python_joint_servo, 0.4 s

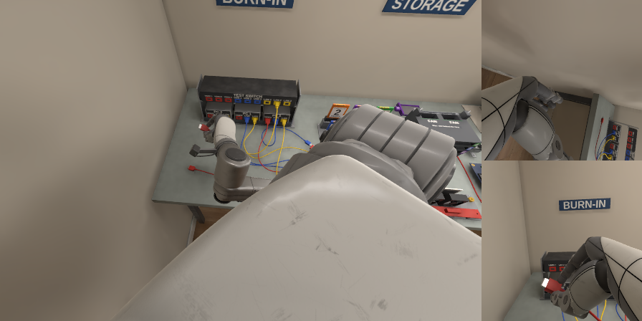R joints -8 28 -37 133 -50 -85 111, 469 -287 246, 72 2 -69, 36 -86 35, 4, tips 16 37 133, 17 67 134, 7 49 68, -12 46 60. L joints -34 56 -51 109 27 28 119, 205 227 51, 33 -93 15, -67 -11 74, 104, tips 9 10 133, 25 -112 135, 6 -113 135, -11 -113 131. Torso joints 912. Base. Head -47 59. Camera 97 -50 751, 36 -38 -85, -73 -69 0
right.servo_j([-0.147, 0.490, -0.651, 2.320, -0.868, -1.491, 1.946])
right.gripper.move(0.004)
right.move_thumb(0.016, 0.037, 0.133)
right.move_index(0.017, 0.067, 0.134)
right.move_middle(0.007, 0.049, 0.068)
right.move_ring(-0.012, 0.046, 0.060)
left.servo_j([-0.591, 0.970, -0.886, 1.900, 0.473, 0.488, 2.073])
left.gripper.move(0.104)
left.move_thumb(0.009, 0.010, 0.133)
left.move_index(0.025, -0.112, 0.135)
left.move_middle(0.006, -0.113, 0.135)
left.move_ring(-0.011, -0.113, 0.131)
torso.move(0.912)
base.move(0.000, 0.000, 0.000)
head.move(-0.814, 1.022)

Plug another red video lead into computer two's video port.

right.servo_j([-0.054, 0.377, -0.542, 2.175, -0.703, -1.685, 1.881])
right.gripper.move(0.000)
right.move_thumb(0.019, 0.069, 0.118)
right.move_index(0.023, 0.034, 0.118)
right.move_middle(0.007, 0.048, 0.068)
